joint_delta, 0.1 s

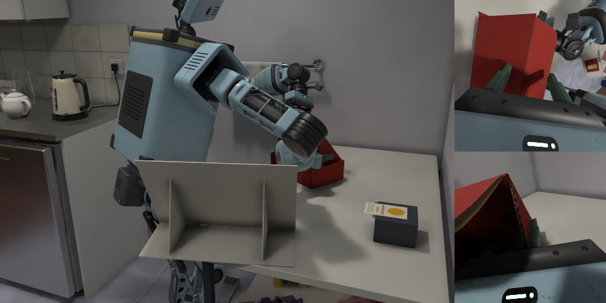R joints 59 68 -94 121 -49 -64 118, 468 -314 106, 99 3 -15, 3 -100 -1, 2. L joints 82 -15 -58 62 77 -93 -15, 419 -202 208, -31 -43 -85, -93 -4 36, 74. Torso joints 478. Base. Camera -614 -1395 641, 49 81 -32, 85 -52 -3

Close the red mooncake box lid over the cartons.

R498498500499495496502498 L489498496480499505484499 B500500500
